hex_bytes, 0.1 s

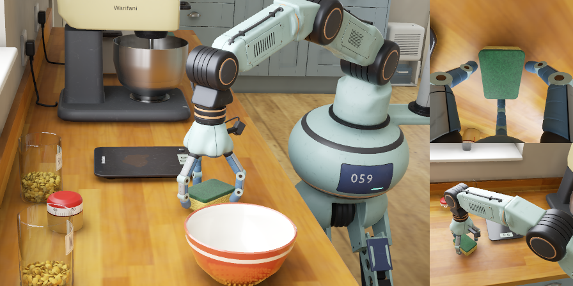R 12 565 1278, 0 100 0, 33 0 -95, 93, tips 0 -55 146, 47 27 146, -47 27 147. Camera 590, 2 34 94, 100 -5 0

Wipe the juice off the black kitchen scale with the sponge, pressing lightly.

8008008008008008005CC800800800800800800800800800
